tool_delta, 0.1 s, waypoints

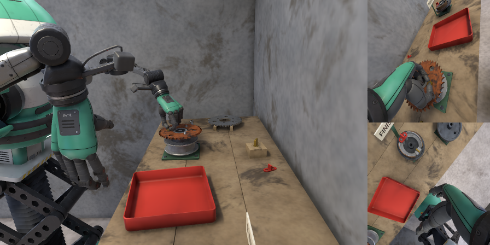R -168 204 454, 6 67 74, -6 74 -66, 96, tips 15 -12 123, 21 106 124, 4 106 125, -13 107 122, -28 104 102. L -77 338 917, 0 100 0, -62 0 79, 2, tips 18 -34 106, 18 -58 108, 7 -44 67, -10 -40 60, -21 -40 54. Base. Camera 1249, -2 32 95, 100 7 0

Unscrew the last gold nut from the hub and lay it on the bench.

R501501500500501500500t500500500i500500500r500500500l500500500 L501501501500499454498t501494497i502508496m500500497r500499498l500500498 B500500500
